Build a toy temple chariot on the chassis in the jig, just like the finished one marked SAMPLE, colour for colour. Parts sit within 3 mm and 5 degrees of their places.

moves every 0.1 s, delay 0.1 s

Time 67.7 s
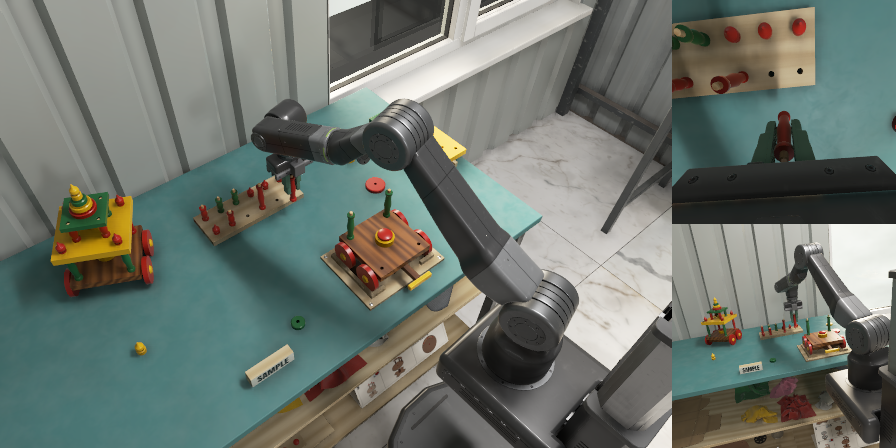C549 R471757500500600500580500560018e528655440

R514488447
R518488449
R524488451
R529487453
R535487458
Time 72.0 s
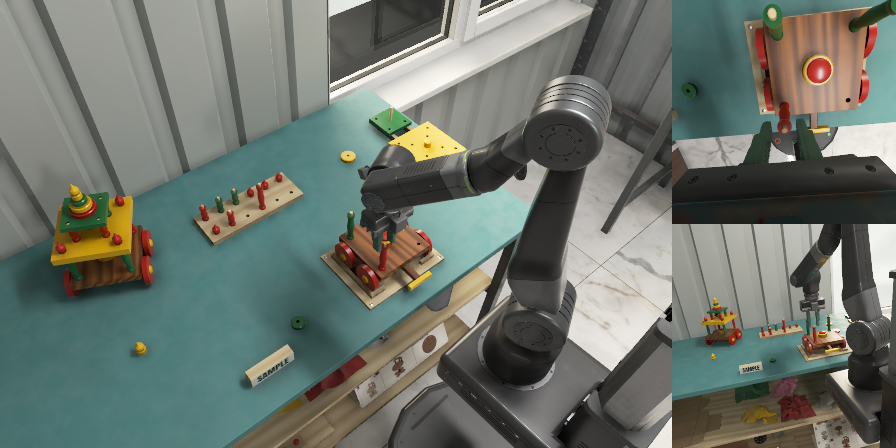C549 R524739446499600500580500560030e577619401

R462493522
R457503526
R455508527
R456508526
R457508527
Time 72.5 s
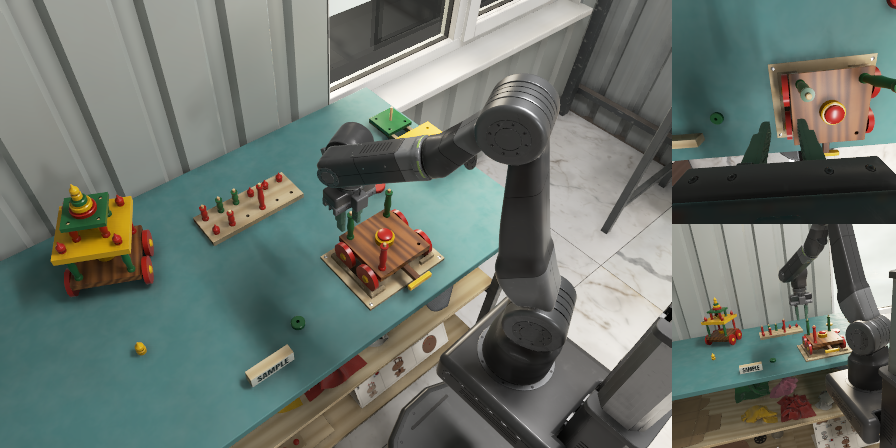C549 R503737458500600500580500560033e563624409

R457507529
R458507530
R460507531
R461507533
R462507534
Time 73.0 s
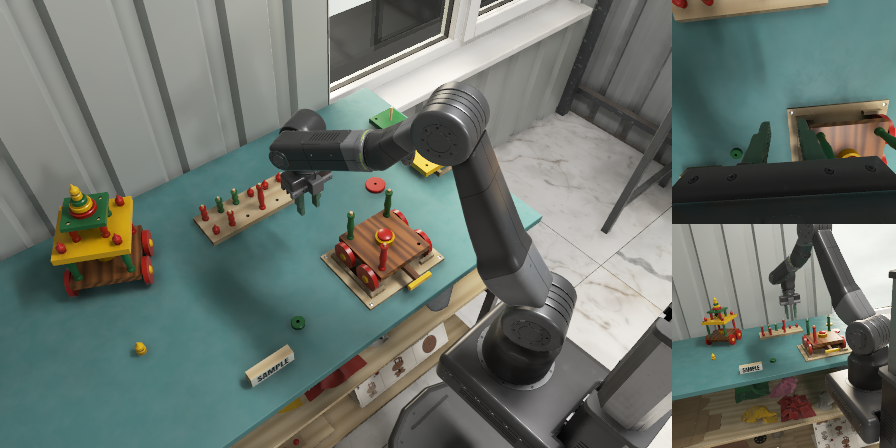C549 R477742477500600500580500560033e539639424

R463507535
R464507536
R465507537
R466507538
R467508538
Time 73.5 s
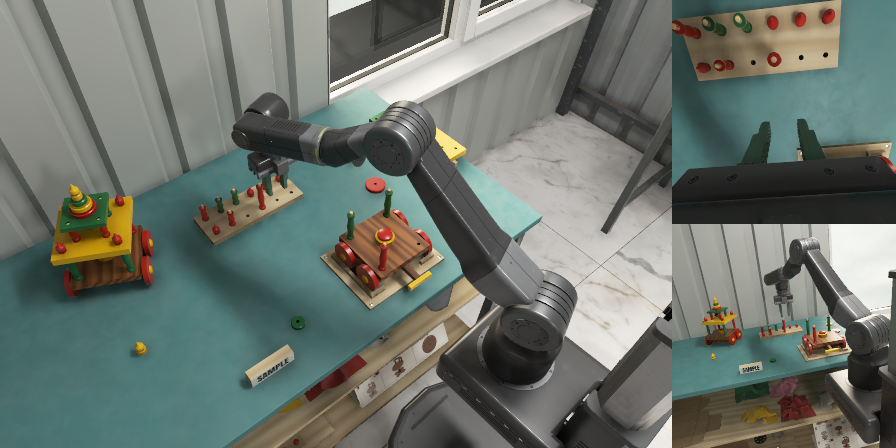C549 R459746495501600500580500560033e526654435

R469509535
R479512523
R490513511
R497507503
hold
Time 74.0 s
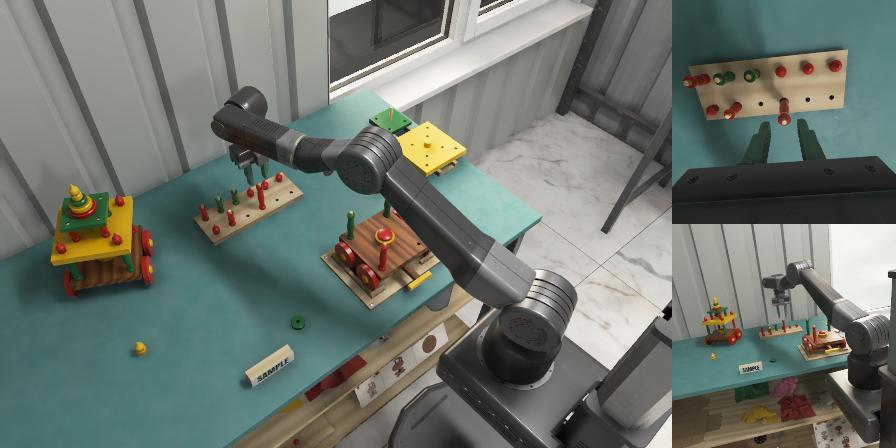C549 R448752508500600500580500560033e514676445

R501499500
hold
R501500500
R501507499
R502517499
R502527500
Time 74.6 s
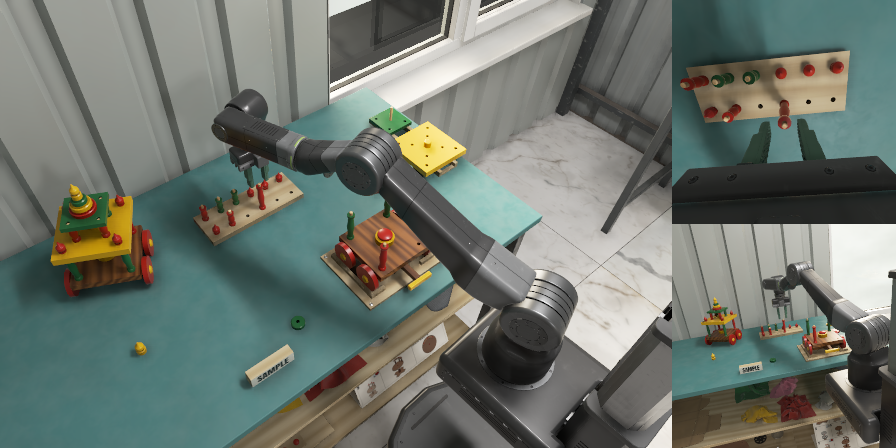C549 R448755508500600500580500560033e514677446

R501532500
R501529500
R501521499
R502511499
hold
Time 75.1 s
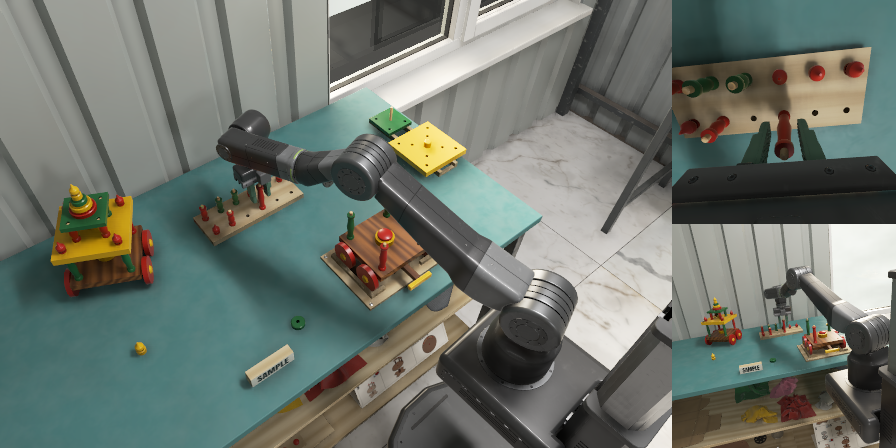C549 R448769508500600500580500560033e512682447

hold
R501498500500500500477
hold
hold
hold
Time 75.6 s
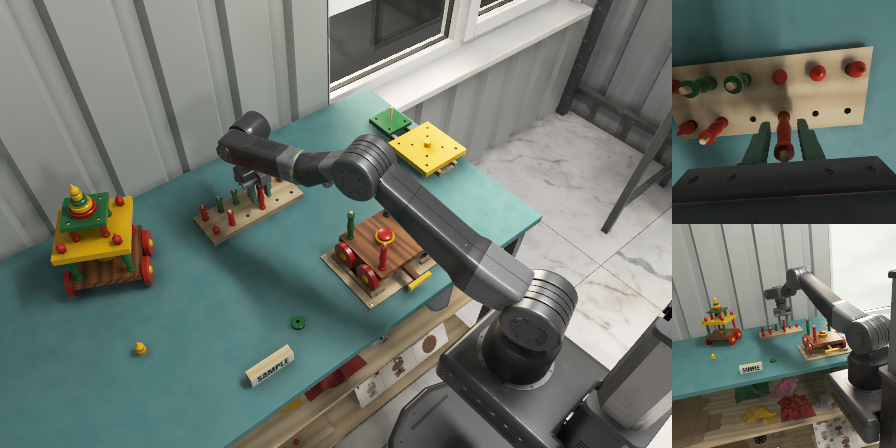C549 R448769508500600500580500560033e512683447

hold
hold
R501498500
R501491500
R503484499
R514479494
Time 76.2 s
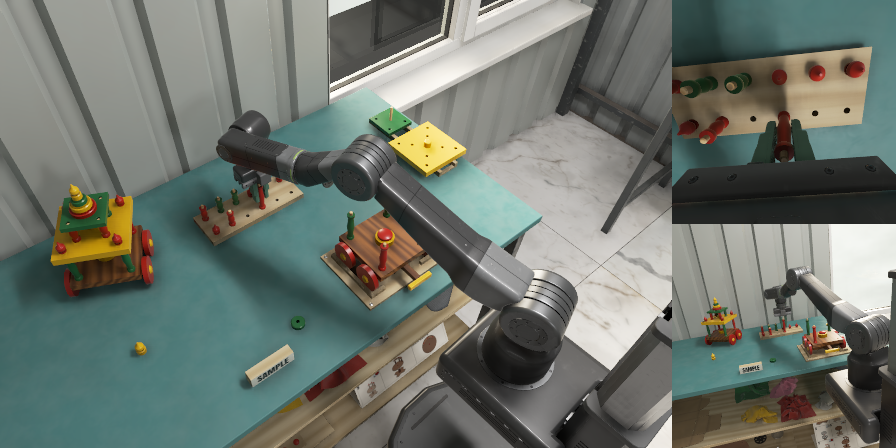C549 R448768509500600500580500560018e512682447

R527478488
R539478483
R547482480
R550485479
R550486479
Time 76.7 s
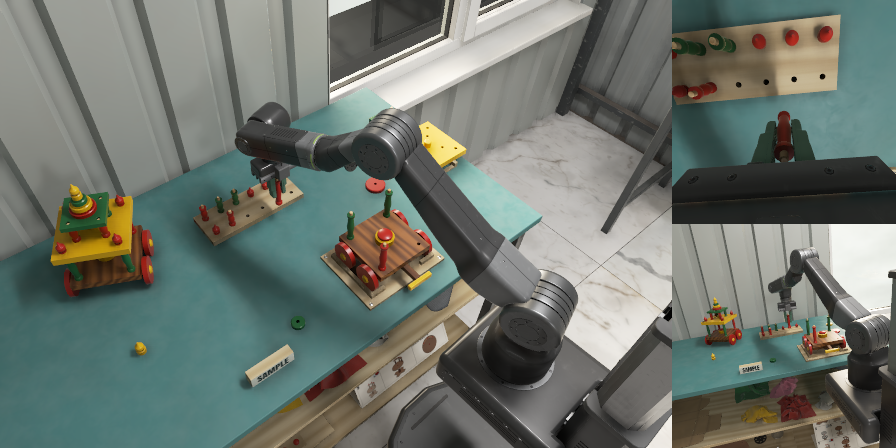C549 R463758502500600500580500560018e523661441

R550486479
R550485478
R550485478
R549485478
R549486479
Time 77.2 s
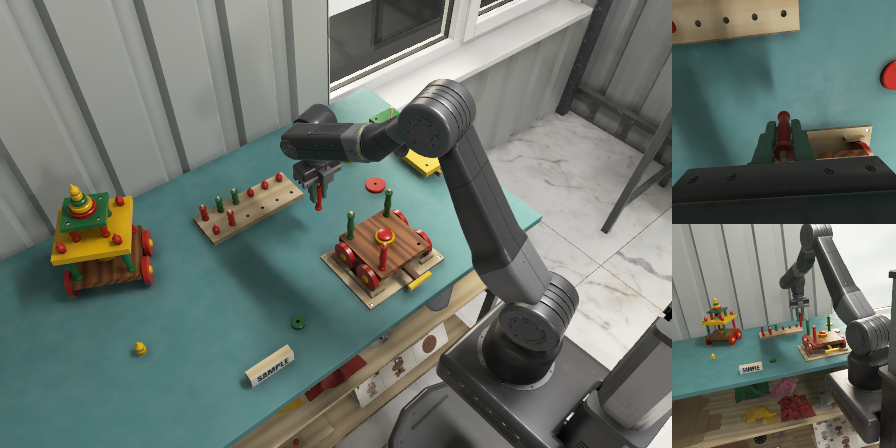C549 R490750490500600500580500560018e542640432

R550486479
R550485478
R550485478
R549486478
R549486479
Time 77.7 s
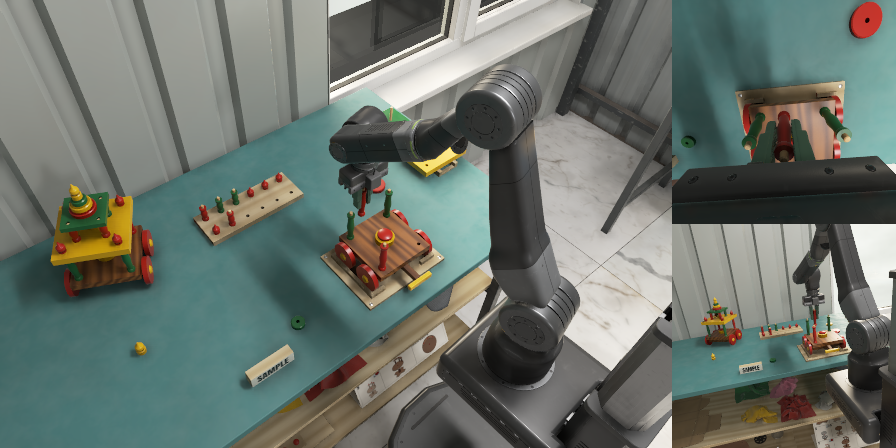C549 R517743478500600500580500560018e561626420

R549486479
R549488479
R546499480
R540511482
R525518489
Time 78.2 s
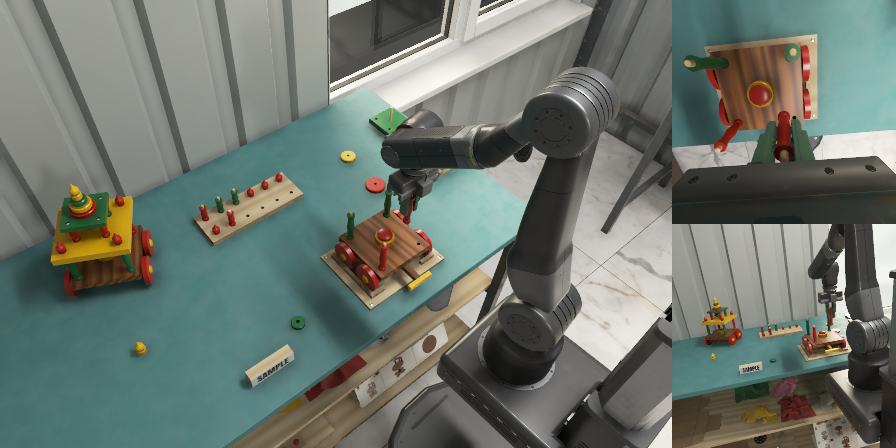C549 R543737466499600500580500560018e581619406

R510519496
R502512499
R500504500
hold
hold
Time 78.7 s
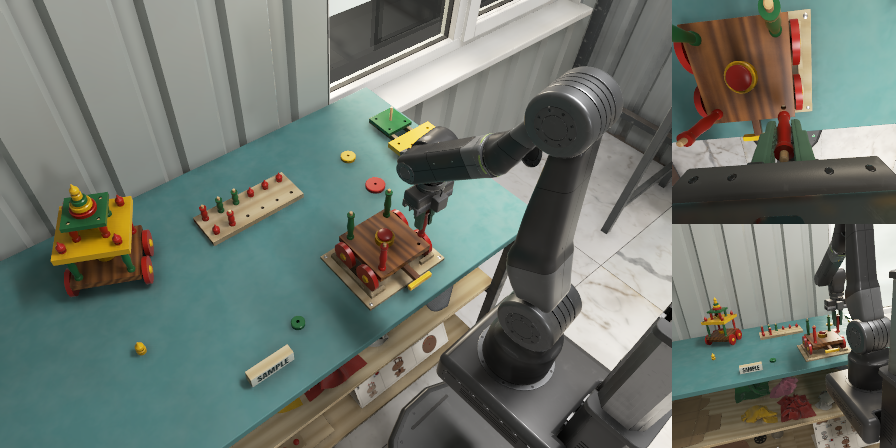C549 R549745463500600500580500560018e581619407

hold
R500505500
R499511499
R499515499
R500514500
R500511500
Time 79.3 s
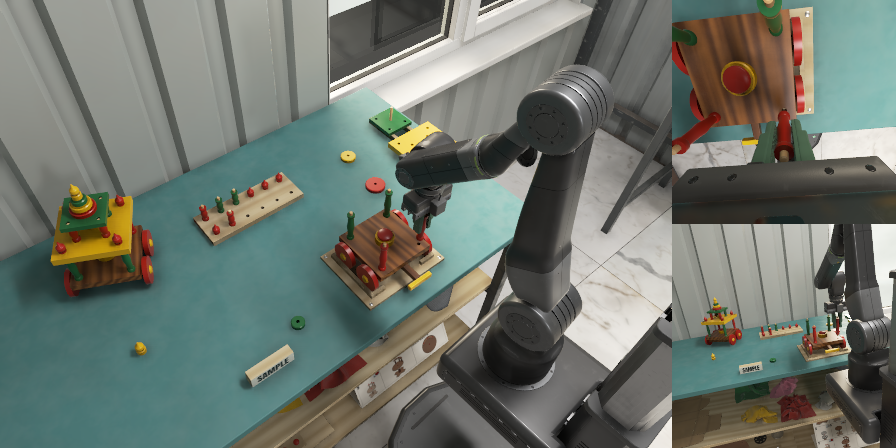C549 R549749463500600500580500560018e578620410

R500509500
R500507500
R501506499
R501503499
hold
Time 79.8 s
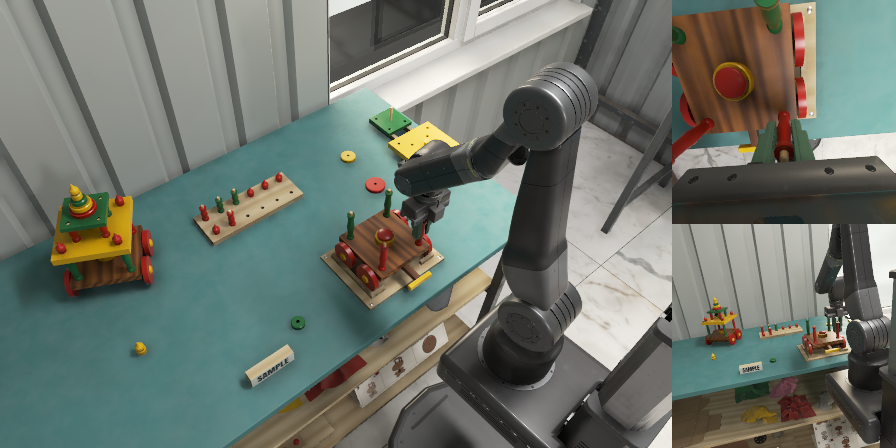C549 R549754463500600500580500560018e575621414

hold
R500500500500500500512
hold
hold
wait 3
R501495499
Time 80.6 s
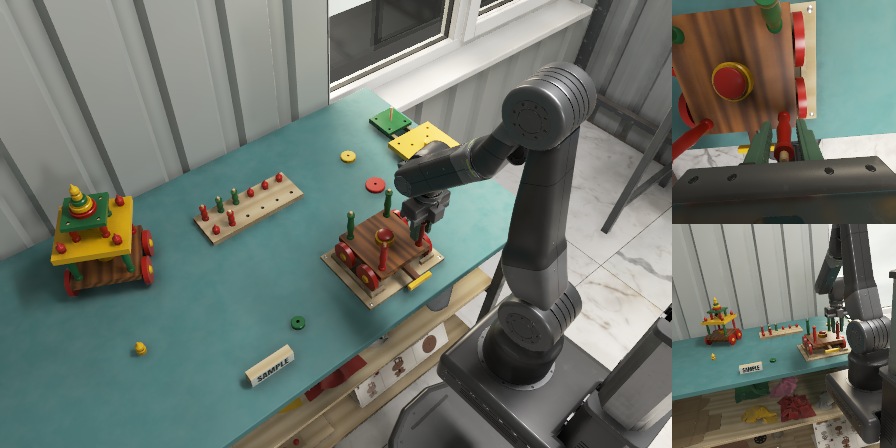C549 R549754463500600500580500560030e574621414

R501486499
R500472499
R500457500
R502459509500500500508
R505476526
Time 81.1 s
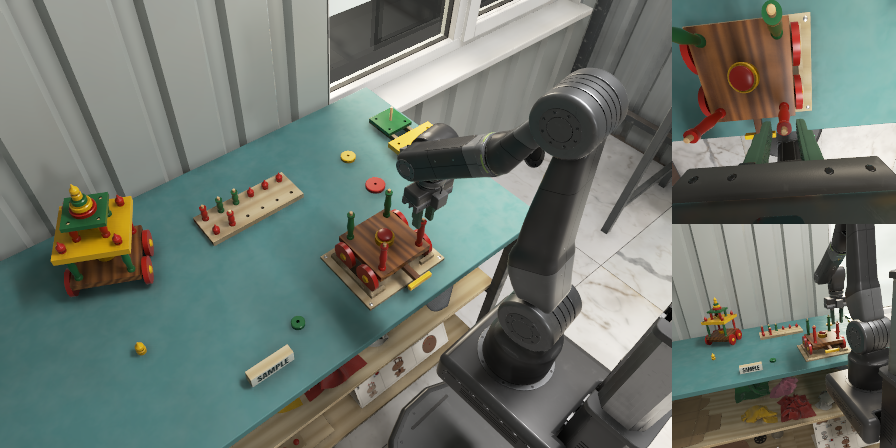C549 R549740464500600500580500560030e582619406

R507495542
R509507550
R510513552
R509515553
R509515553
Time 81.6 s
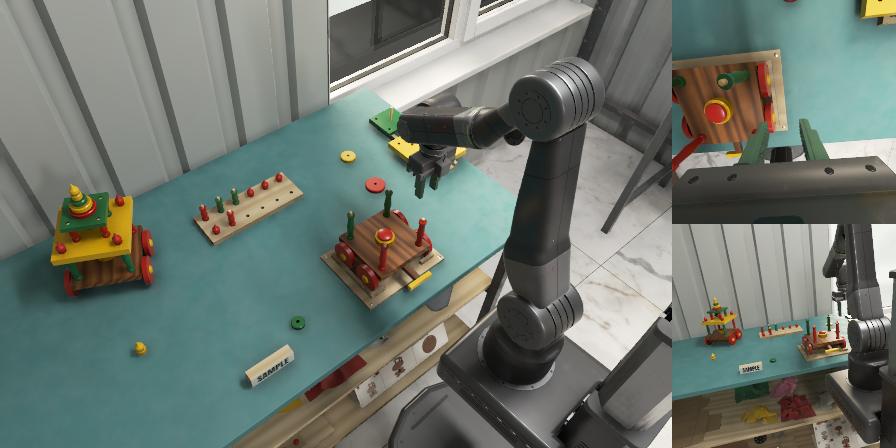C549 R554740488500600499580501560038e578622418

R510515552
R510515552
R510515552
R509515552
R509514552
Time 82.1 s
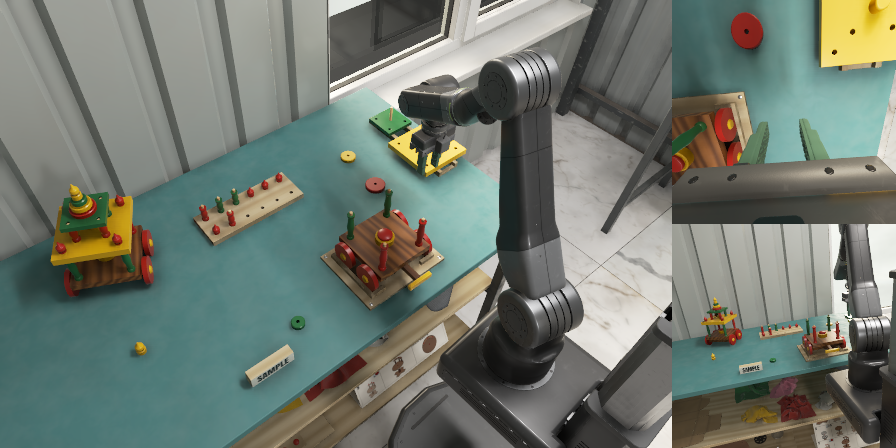C549 R559749519500600499580501560038e572635447

R510514552
R510514551
R509514551
R509514551
R509514551
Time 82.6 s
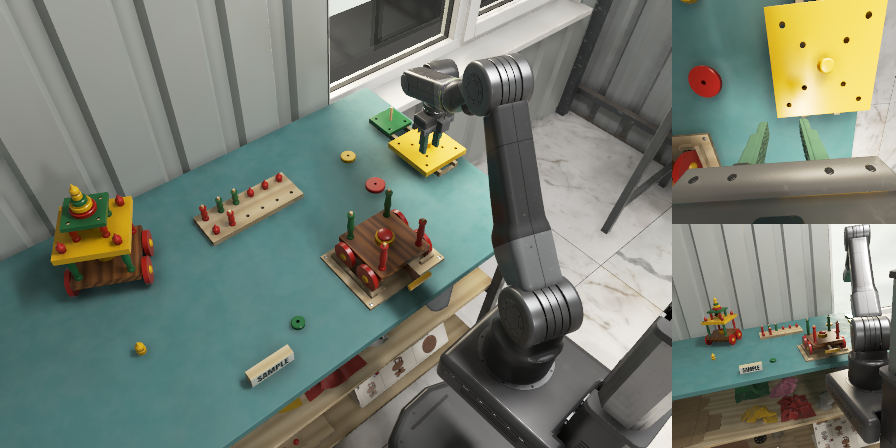C549 R564756545500600499580500560038e572648464

R509514550
R507515540
R504517523
R501513509
hold
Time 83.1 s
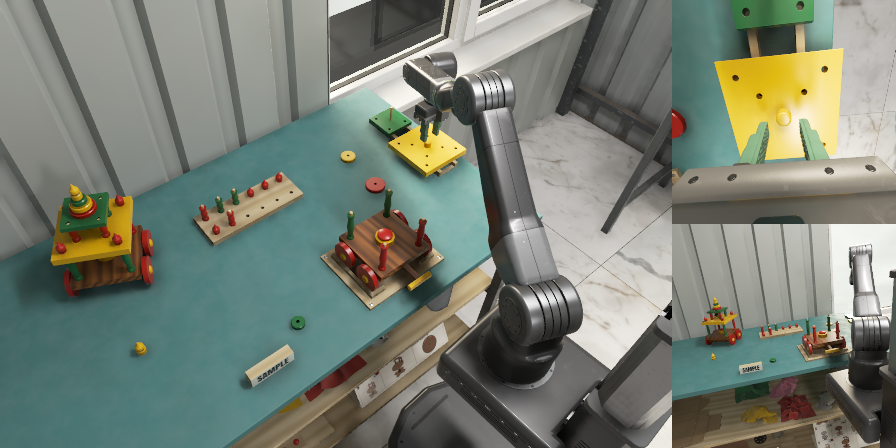C549 R568765566500600499580500560038e573667481

R500500499
hold
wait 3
R499498498
hold
hold
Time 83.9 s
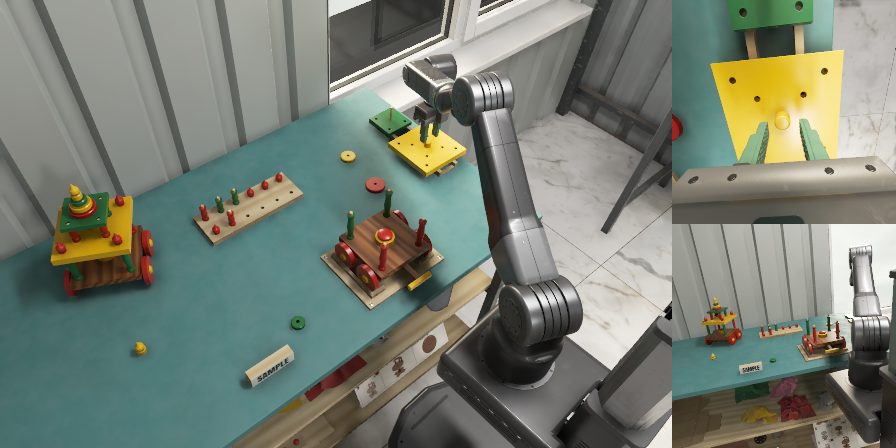C549 R568766566500600500580500560038e573668481

hold
R500505499
R499511499
R499515499
R499513498
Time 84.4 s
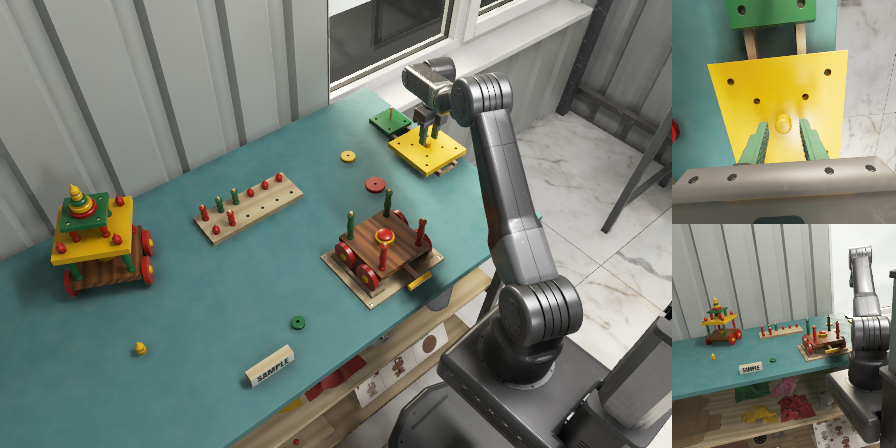C549 R568769566500600500580500560038e572669482

R500508498
hold
hold
R500498499500499500471
hold
